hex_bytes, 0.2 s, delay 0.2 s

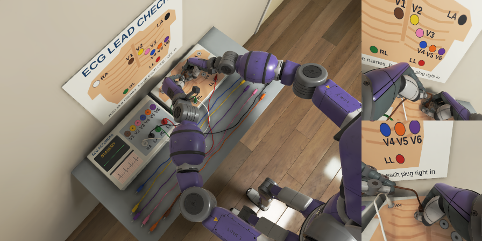R 10 1004 501, -51 78 -36, -57 0 82, 0, tips 22 36 123, 16 58 124, 7 45 63, -10 43 56. L -11 904 454, 34 62 71, 90 0 -44, 0, tips 15 -39 125, 17 -51 126, 6 -45 62, -10 -43 55. Base. Camera 1054, -1 96 29, 100 1 0

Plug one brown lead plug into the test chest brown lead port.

808801778800800800FFF800800800800800800800800800800800800800800800800800800FFF800800800800800800800800800800800800800800800
